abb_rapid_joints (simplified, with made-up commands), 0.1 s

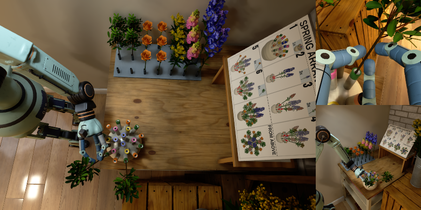R joints 8 16 130 78 -59 100, 398 -273 168, 26 -89 -38, -86 -3 -52, 16, tips 0 -12 145, 16 10 148, -15 10 147. Torso joints 204. Base. Camera 589 -324 955, 4 32 -95, 100 1 4
MoveAbsJ [7.7,16.4,130.1,77.5,-59.3,99.6], v10, fine, tool0;
g_MoveTo 16.5;
Set_thumb [0.0,-12.2,144.5];
Set_index [15.6,10.1,147.6];
Set_middle [-14.6,10.3,147.0];
Set_torso [203.8];
Set_base [0.0,0.0,0.0];

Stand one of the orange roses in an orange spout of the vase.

MoveAbsJ [5.3,14.6,131.5,78.9,-60.3,98.8], v100, fine, tool0;
g_MoveTo 17.2;
Set_thumb [0.0,-14.5,145.8];
Set_index [15.3,9.2,147.4];
Set_middle [-14.3,9.9,146.8];
Set_base [0.0,-0.1,0.0];
